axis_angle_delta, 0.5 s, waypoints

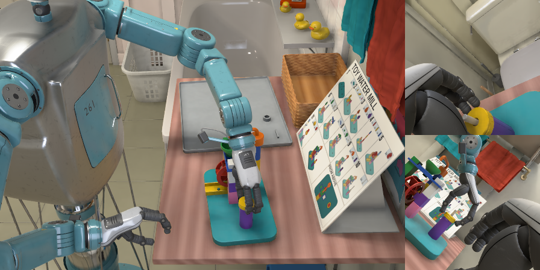R 310 -205 98, 60 30 -74, 66 34 67, 36, tips 15 21 125, 21 72 125, 5 73 126. L 503 -74 102, 0 1 -100, -49 87 1, 44, tips 16 -17 125, 22 -76 125, 4 -76 125. Base. Camera 578 -925 930, -16 79 -59, 98 18 -4

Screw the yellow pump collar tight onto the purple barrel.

right position: 0.0 0.0 0.0; gripper: 3.6; thumb: 0.0 0.0 0.0; index: 0.0 0.1 0.0; middle: 0.0 0.1 -0.1
left position: 0.3 -0.1 0.0; rotation: 0.00 -0.01 1.00 58.5; gripper: 4.5; thumb: 0.0 0.1 0.0; middle: 0.0 0.0 0.0
base: -0.1 0.0 0.0
